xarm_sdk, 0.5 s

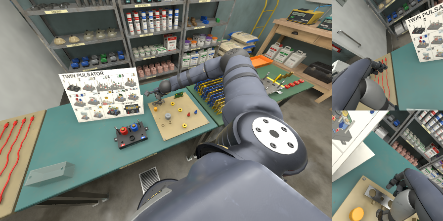R 576 -352 37, 1 0 -100, 96 -28 1, 34, tips 15 11 124, 15 78 125, 6 44 74, -10 40 66, -21 40 60. L 574 265 348, 0 0 -100, -100 0 0, 96, tips 15 12 123, 21 -106 124, 4 -106 125, -13 -107 122, -28 -104 102. Base. Head -39 51. Camera 109 -48 605, 49 -39 -78, -63 -78 0
right.set_servo_cartesian([576.2, -351.8, 36.5, 179.5, 0.0, 74.0])
right.set_gripper_position(305)
right.move_thumb(15.0, 11.4, 124.4)
right.move_index(15.0, 78.0, 125.4)
right.move_middle(5.9, 43.7, 74.2)
right.move_ring(-10.0, 40.2, 66.0)
right.move_little(-21.1, 39.6, 59.5)
left.set_servo_cartesian([573.6, 264.6, 348.0, -180.0, 0.0, -90.0])
left.set_gripper_position(850)
left.move_thumb(15.1, 12.0, 123.1)
left.move_index(21.1, -105.7, 124.2)
left.move_middle(4.0, -106.2, 125.3)
left.move_ring(-12.5, -106.9, 121.5)
left.move_little(-28.1, -104.4, 102.2)
base.move(0.0, 0.0, 0.0)
head.move(-38.9, 51.0)

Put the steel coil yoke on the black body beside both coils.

right.set_servo_cartesian([576.6, -353.6, 21.2, 179.5, 0.0, 74.0])
right.set_gripper_position(218)
right.move_thumb(15.0, 19.7, 124.5)
right.move_index(15.1, 72.1, 125.5)
right.move_middle(6.0, 43.7, 75.0)
right.move_ring(-10.1, 40.4, 66.1)
right.move_little(-21.4, 39.5, 58.7)
left.set_servo_cartesian([573.7, 264.6, 348.0, -180.0, 0.0, -90.0])
base.move(-0.1, 0.0, 0.0)
head.move(-38.7, 50.9)
